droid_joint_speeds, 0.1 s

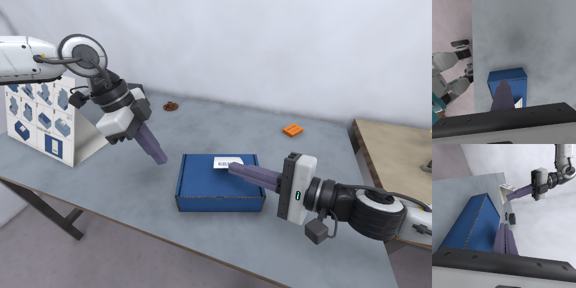R joints 63 67 -90 135 -7 -16 4, 440 -47 953, 57 79 -25, 40 0 92, 0. L joints 115 43 -114 99 -61 68 -42, 475 141 952, 0 -30 -95, 100 0 0, 0. Torso joints 315. Base. Head 0 42. Camera 153 0 1291, 74 0 -67, 0 -100 0

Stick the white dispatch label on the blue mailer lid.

[-0.23, -0.06, 0.09, -0.02, -0.19, -0.05, 0.04, 1.00, -0.05, -0.42, 0.03, -0.19, -0.05, 0.00, 0.22, 1.00, 0.000, 0.000, 0.000, 0.00, 0.00, 0.00]
